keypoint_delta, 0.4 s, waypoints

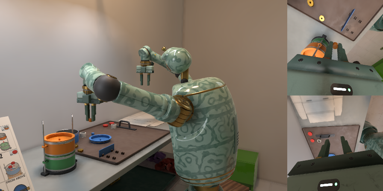R 12 154 1655, 1 100 0, 94 -1 -34, 36. L -240 265 1097, 0 100 0, 97 0 -25, 16. Base. Camera 462, 0 14 99, 100 -1 0

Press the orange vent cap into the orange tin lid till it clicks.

R500500499 L468448417486500512517500484 B500500500
